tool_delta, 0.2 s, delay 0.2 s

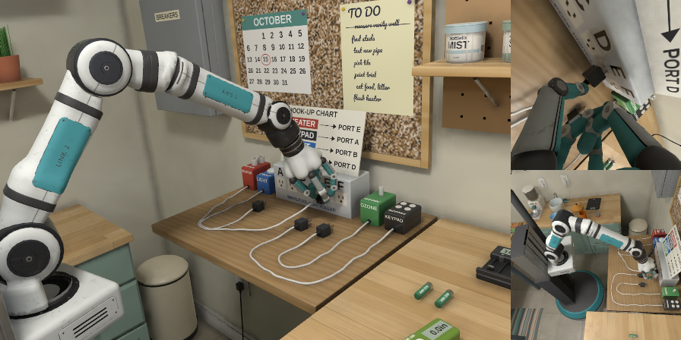R 130 440 1072, 43 89 15, 67 -20 -72, 32, tips 0 -32 147, -20 7 93, 12 17 147, -12 16 147, 13 4 122. Camera 522, -3 32 95, 100 10 0

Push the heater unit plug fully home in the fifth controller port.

R503499505500500500499t500500500i500500500m500500500r500500499l501500499
